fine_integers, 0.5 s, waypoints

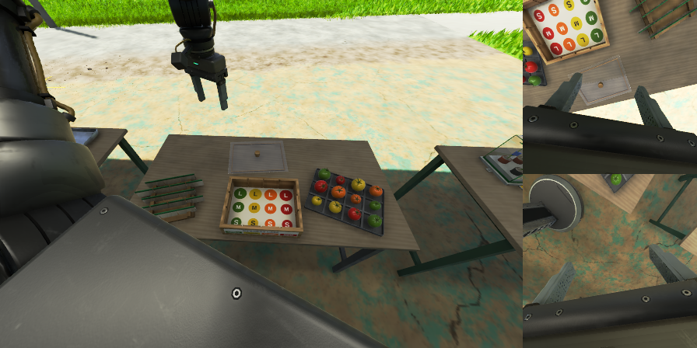R 462 -371 549, 0 0 -100, 91 -42 0, 110. L 494 380 446, 0 0 -100, 11 99 0, 79. Base. Head 26 52. Camera 118 33 720, 55 27 -79, 44 -90 0
46165,-37074,54868,26436,16967,-5,11000,49429,37993,44582,-1668,-31365,-36,7876,0,0,0,4572,9075

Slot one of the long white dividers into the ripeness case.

46127,-37018,54921,26427,16963,-7,11000,39877,45196,29264,-7076,-30636,-38,3556,-1,0,0,4572,9075
